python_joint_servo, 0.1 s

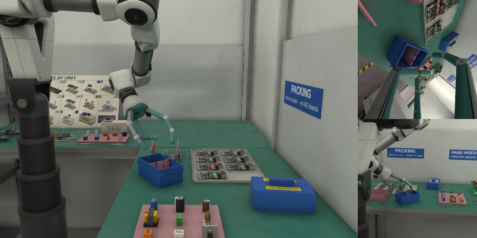R joints 91 8 -127 109 -120 103 -17, 438 -146 889, 45 -61 -65, 38 -53 76, 81, tips 0 33 176, 47 27 200, -46 26 200. Torso joints 428. Camera 522 -1037 1162, -1 98 -20, 100 1 0
arm.servo_j([1.586, 0.133, -2.209, 1.901, -2.091, 1.794, -0.304])
arm.gripper.move(0.081)
arm.move_thumb(0.000, 0.033, 0.176)
arm.move_index(0.047, 0.027, 0.200)
arm.move_middle(-0.046, 0.026, 0.200)
torso.move(0.428)

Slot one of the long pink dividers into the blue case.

arm.servo_j([1.625, 0.145, -2.186, 1.935, -2.058, 1.813, -0.312])
arm.move_thumb(0.000, 0.033, 0.177)
arm.move_middle(-0.046, 0.027, 0.200)
